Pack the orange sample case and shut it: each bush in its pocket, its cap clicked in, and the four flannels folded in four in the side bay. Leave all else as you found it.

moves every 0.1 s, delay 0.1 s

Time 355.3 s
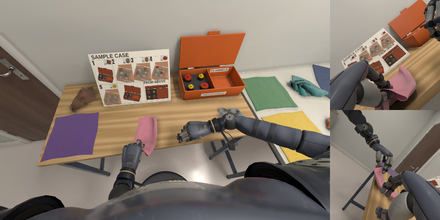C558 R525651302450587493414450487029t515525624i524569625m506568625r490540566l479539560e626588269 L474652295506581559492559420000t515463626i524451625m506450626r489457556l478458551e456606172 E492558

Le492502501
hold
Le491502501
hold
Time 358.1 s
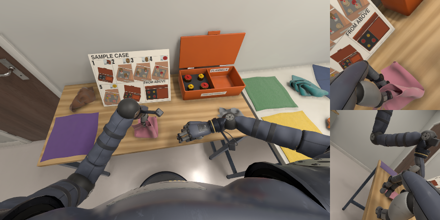C558 R525651302450587493414450487029t515525624i524569625m506568625r490540566l479539560e626588269 L476645324497596471491471405000t515463626i524451625m506451626r489457556l478458551e429624259 E492558

L500501504
hold
hold
hold
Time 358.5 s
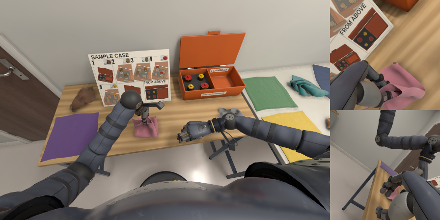C558 R525651302450587493414450487029t515525624i524569625m506568625r490540566l479539560e626588269 L476646325497594466492466406000t515463626i524451625m506451626r489457556l478458551e428623262 E492558

hold
hold
hold
L500504505495500500500e499494512
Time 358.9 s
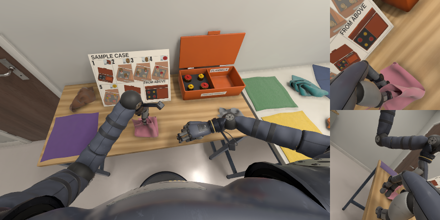C558 R525651302450587493414450487029t515525624i524569625m506568625r490540566l479539560e626588269 L476646325497594466492466406000t515463626i524451625m506451626r489457556l478458551e428623262 E492558

L501509511490500501500e498489524
L501512516487500501500e500485530
L501513517485500501500e502483531
L501514516485500501500e504481531
